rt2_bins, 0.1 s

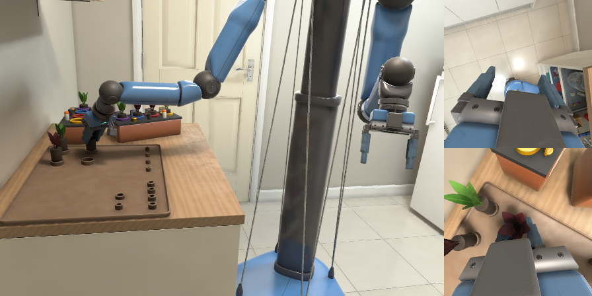R 395 -672 62, -14 -56 -82, -97 25 0, 34. L 410 273 177, 37 7 -93, 17 -99 -1, 94. Base. Camera 1378 248 495, -87 -37 -33, -41 91 5

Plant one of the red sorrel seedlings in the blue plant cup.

0 128 128 128 128 128 128 176 128 128 128 128 128 128 0 128 128 128
